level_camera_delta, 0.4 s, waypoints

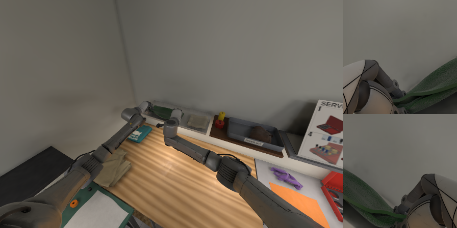R 40 504 669, 18 77 62, 22 -64 74, 2, tips 16 36 135, 26 53 136, 8 55 136, -11 52 132. L -157 504 764, 27 77 58, -32 64 -70, 3, tips 17 -38 134, 26 -56 136, 10 -60 137, -11 -51 131. Base. Head 8 35. Camera 861, 0 58 82, 100 0 0

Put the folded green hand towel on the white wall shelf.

R500502500501500499498t507549474i492475487m497485492r500501500 L499503499502500500497t506455476i492527485m495518491r500500500 E500501
